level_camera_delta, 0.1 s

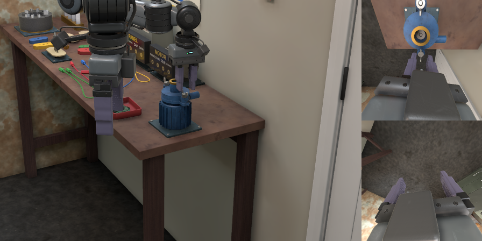R -119 448 980, 0 100 0, -8 0 -100, 94. L 24 647 1633, 0 100 0, 94 0 34, 28. Base. Camera 1622, 1 42 91, 100 -1 0

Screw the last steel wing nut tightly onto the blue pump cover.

R500500500 L497500501500470500500 B500500500
